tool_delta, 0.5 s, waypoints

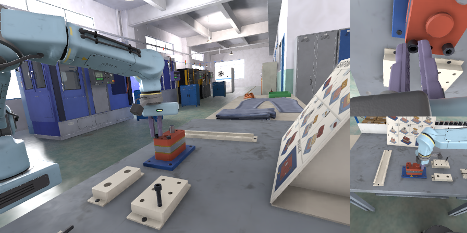R -74 141 540, 0 100 0, 100 0 -9, 11. Camera 237, -1 18 98, 100 8 0

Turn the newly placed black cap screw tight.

R504503500500500612489
